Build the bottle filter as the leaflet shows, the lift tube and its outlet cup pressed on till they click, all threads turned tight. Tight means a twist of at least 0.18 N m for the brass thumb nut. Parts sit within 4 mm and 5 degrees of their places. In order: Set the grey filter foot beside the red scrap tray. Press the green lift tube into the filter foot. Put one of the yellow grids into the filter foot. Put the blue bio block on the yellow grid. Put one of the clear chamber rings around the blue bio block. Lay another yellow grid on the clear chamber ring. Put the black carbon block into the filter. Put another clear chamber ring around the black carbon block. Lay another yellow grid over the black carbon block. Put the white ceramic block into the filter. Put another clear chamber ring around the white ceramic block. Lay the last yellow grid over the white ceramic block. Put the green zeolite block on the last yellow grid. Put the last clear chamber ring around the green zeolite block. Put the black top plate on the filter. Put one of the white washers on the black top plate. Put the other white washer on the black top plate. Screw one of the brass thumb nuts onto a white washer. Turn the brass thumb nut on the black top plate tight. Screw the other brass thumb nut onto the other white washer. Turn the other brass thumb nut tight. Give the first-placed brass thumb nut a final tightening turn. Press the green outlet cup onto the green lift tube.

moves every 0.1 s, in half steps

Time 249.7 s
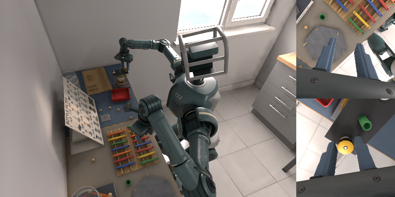C544 R456702546497600500405498530031e528663565 L494661362486598511563500578033e540646305

R500500500502384499500
R502500499502384499500
R500500500500384500500
R500500500500384500500
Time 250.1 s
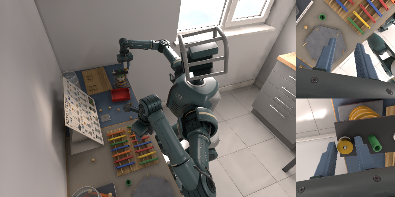C544 R456702546497600500414498450031e528663565 L494661362486598511563500578033e540646305

R500500500500386500500
R500500500502384499500e502494499
R500500500502384499500
R500500500500394500500
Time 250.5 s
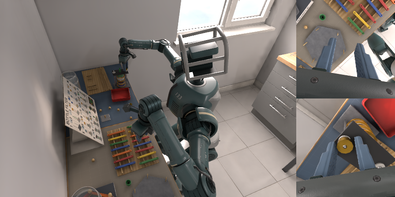C544 R456702546497600500479500402031e528663565 L494661362486598511563500578033e540646305

R500500500500432500500
R500500500500472500500
R500500500
R500500500500500500469
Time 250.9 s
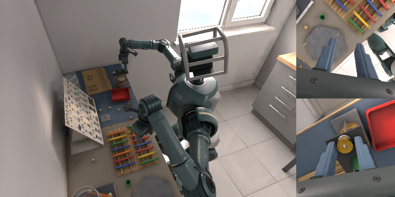C544 R456702546497600500510500400031e528663565 L494661362486598511563500578033e540646305

hold
hold
hold
R500500500500508500500
